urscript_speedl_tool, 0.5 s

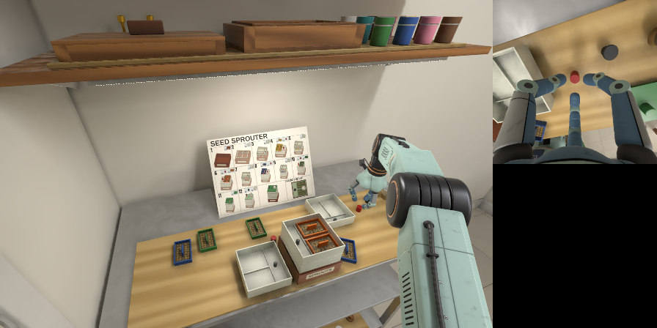R 442 598 634, 1 100 10, 88 4 -48, 31, tips 0 -24 147, 20 12 147, -21 12 147. Base. Head -16 34. Camera 662, 0 56 83, 100 0 0

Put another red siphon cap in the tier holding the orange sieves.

speedl(in_tool([-0.005, 0.002, 0.053, 0.00, 0.00, 0.00]), a=5)
rq_move(198)
set_thumb([0.000, 0.000, 0.000])
set_index([0.000, 0.000, 0.000])
set_middle([0.000, 0.000, 0.000])
set_base([0.000, 0.000, 0.000])
set_head([0.00, 0.00])
